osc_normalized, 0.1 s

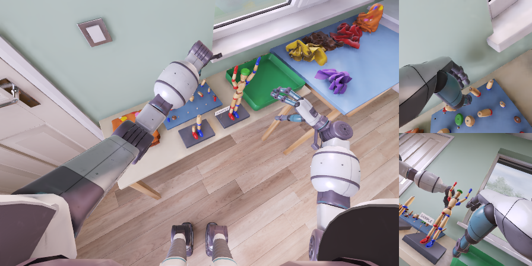R 593 -354 899, 56 66 -50, 33 38 86, 119, tips 21 -14 152, 30 130 154, 6 130 154. L 840 38 837, -2 0 -100, -88 -48 2, 30, tips 21 -33 153, 34 -83 154, 9 -83 155. Base. Camera 124 0 1506, 47 0 -88, 1 -100 0

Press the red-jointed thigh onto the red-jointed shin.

[0.000, 0.000, 0.000, 0.000, 0.000, 0.000, -1.00, 0.000, 0.000, 0.000, 0.000, 0.000, 0.000, 0.000, 0.000, 0.000, 0.000, 0.000, 0.000, 0.000, 0.000, 0.000, 0.49, 0.000, 0.000, 0.000, 0.000, 0.000, 0.000, 0.000, 0.000, 0.000, 0.000, 0.000, 0.000]
